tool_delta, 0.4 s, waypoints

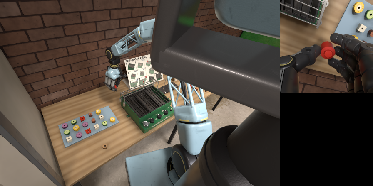R -131 713 827, -2 100 -1, -58 -2 -82, 24, tips 0 -22 175, 30 16 176, 0 25 179, -30 15 176. Base. Camera 947, 6 68 73, 100 -9 0

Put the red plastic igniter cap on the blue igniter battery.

R604439508500501498486t500506498i500499500m500487496r500501500 B500500500
